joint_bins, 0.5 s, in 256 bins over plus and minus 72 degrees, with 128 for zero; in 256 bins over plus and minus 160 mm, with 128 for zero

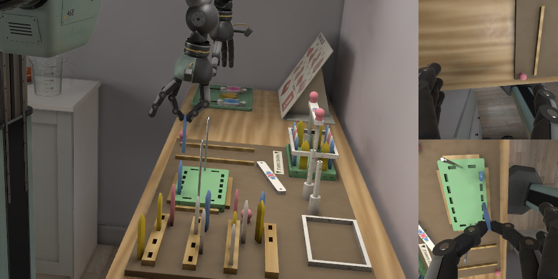R joints 113 19 -115 111 -68 20 -11, 443 -70 209, -10 -3 -99, -98 -19 11, 0, tips 0 -9 144, 23 78 145, 0 9 146, -23 79 144. L joints 144 74 -145 120 -82 10 -139, 407 426 228, 0 0 -100, 0 -100 0, 126, tips 0 76 145, 23 -74 147, 0 -74 147, -23 -74 147. Torso joints 803. Base. Camera 817 -1439 631, -21 92 -32, 97 24 7

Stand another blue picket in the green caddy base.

112 110 128 115 131 116 137 0 128 128 128 128 128 128 128 128 128 128 127 129 129 128 128 128 127 128 128 255 128 128 128 128 128 128 128 128 128 128 128 128 126 128 128 128
